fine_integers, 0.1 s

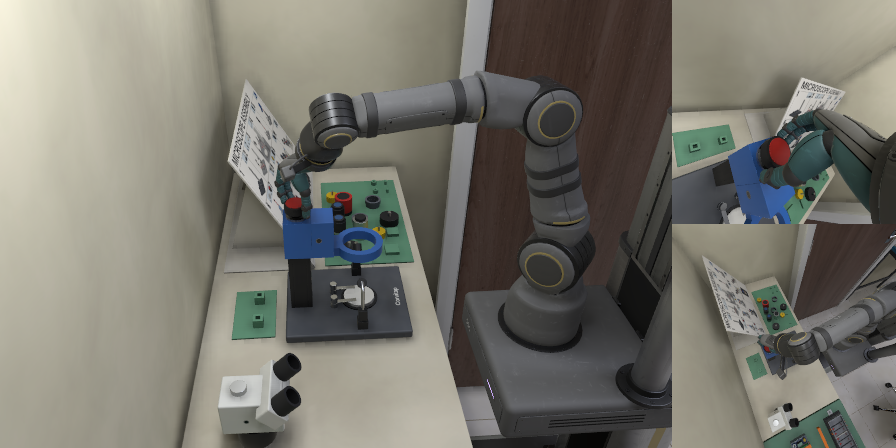R 496 -80 1060, -1 1 -100, 51 -86 -1, 47, tips 13 9 105, 21 69 105, 6 69 105. Base. Camera 468 766 1597, -4 -82 -57, -100 6 -2
49567,-7997,105980,-30194,-8333,124,4749,1256,866,10486,2060,6868,10538,574,6882,10544,0,0,0

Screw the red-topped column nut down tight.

49619,-7927,105973,-26623,-16591,25,4707,1296,930,10485,1977,6871,10538,573,6915,10543,4,1,1
